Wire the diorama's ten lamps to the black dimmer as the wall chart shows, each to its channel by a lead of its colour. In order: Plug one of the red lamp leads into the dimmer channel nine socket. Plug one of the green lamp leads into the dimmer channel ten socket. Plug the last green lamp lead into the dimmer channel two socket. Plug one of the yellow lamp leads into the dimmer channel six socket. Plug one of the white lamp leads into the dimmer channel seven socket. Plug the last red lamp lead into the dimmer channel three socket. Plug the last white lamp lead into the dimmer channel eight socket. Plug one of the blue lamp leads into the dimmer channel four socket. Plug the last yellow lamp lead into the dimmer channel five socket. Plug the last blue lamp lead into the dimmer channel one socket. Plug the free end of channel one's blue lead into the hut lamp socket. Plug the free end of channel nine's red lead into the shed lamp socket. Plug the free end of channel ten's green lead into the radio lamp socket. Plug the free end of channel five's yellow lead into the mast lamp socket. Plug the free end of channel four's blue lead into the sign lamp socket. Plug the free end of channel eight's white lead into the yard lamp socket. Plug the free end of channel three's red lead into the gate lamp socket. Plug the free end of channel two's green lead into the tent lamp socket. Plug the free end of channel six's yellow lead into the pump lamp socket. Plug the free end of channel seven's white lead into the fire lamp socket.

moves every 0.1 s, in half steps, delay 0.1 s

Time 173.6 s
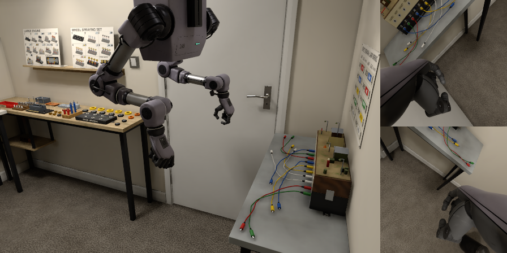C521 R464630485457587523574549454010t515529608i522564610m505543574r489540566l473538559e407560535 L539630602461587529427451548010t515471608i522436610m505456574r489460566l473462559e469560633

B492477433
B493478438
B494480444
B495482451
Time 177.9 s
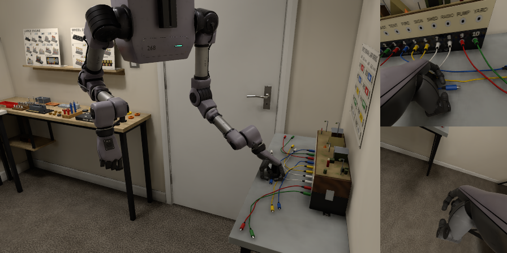C521 R422630486469587538552549430010t515529608i522564610m505543574r489540566l473538559e388560555 L585665506489591460401490506010t515471608i522436609m505456574r489460566l473462559e512587578

hold
Lt500499500i500501500
L499506502t500496501i500504501
L499510502
L496510502t500496500i500504500
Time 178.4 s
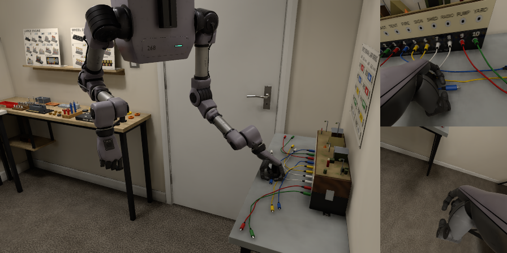C521 R422630486469587538552549430010t515529608i522564610m505543574r489540566l473538559e388560554 L586665506489591460401491506007t516469608i522438609m505456574r489460566l473462559e512587578

Li500505500
hold
Lt500498501i500504501
Lt500498501i500504501
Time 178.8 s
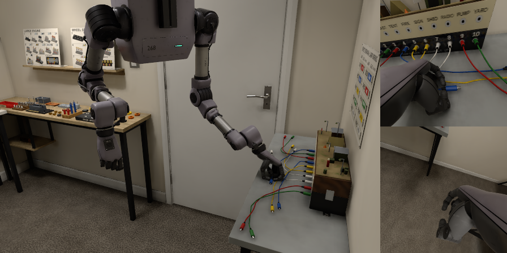C521 R422630486469587538552549430010t515529608i522564610m505543574r489540566l473538559e388560554 L586665506490591460401491506002t516466608i522442609m505456574r489460566l473462559e512587578

Lt499497500i499504500
Lt499497500i499505500
Lt499497500i499505500
Lt500501501i500501500
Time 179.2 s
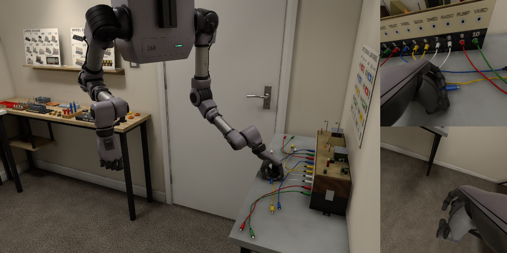C521 R422630486469587538552549430010t515529608i522564610m505543574r489540566l473538559e388560554 L586665506490591460401491506000t516464608i522445610m505456574r489460566l473462559e512587578

Lt500497499i500504498m500500499r500500499l500500499
L493506503t501493497i500507496m500500497r500500497l500500497
L496484507t501491496i499509495
L500456512501496503500t501492497m500500497r500500497l500500498
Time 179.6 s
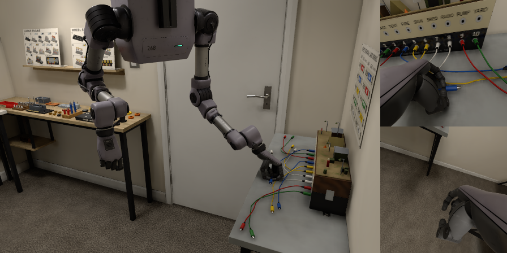C521 R422630486469587538552549430010t515529608i522564610m505543574r489540566l473538559e388560554 L585664506489591461401490505000t515462607i521447609m505456572r489460564l473462557e512587579

L515424529502484504500t501494498i499507496m500500497r500500497l500500498
L529404547504470505500m500500497l500500498
L537408564506456509500t502494498m500500497r500500497l500500498
L544422573509444513500t502492497i499508495m500500497l500499498
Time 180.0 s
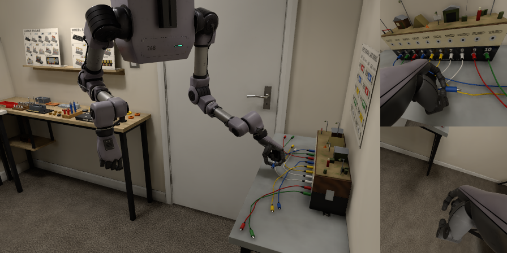C521 R422630486469587538552549430010t515529608i522564610m505543574r489540566l473538559e388560554 L590646516493592461402486484000t515462607i521447609m505456568r489460560l473462554e512585587

L547434575509438513500i499509495m500500497r500499497l500499498
L545448574510440511500m500500497l500499498
L547464575510438514500m500500497r500499498l500499498
L549476576510436514500
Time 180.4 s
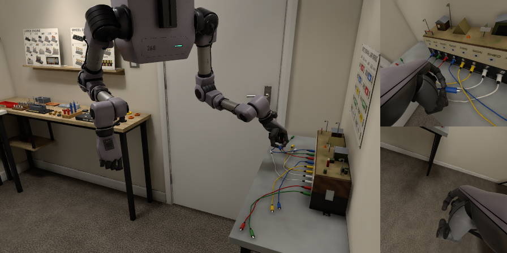C521 R422630486469587538552549430010t515529608i522564610m505543574r489540566l473538559e388560554 L599635530501593464417481448000t514462608i521448609m505456565r488459557l473461552e519584592

L549488576511436512500
L547496575511438512500t503491496m500499499r500499499l500499499
L548500573510438514500
L550500570510438514500
